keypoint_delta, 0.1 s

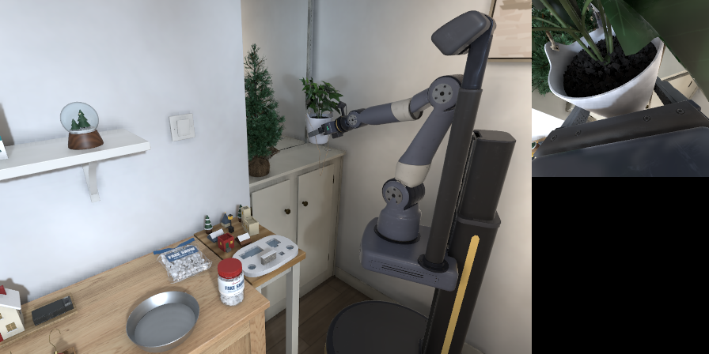R 236 328 1346, -53 42 74, 81 1 58, 103. Base. Camera 648, -1 37 93, 100 2 0

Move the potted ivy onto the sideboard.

R500499498508500506493500495 B460541495
